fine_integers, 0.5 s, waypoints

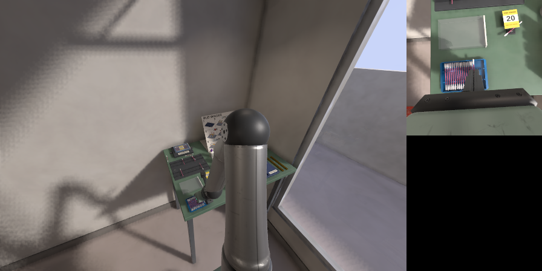R 434 -73 31, 48 1 -88, 2 -100 0, 1. Base. Camera 14 113 719, 77 -35 -53, -41 -91 0
43384,-7281,3090,-30414,-360,-7700,71,0,0,0

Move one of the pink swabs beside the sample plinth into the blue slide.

43112,-7272,2273,-30380,-359,-7717,1571,9,1,0
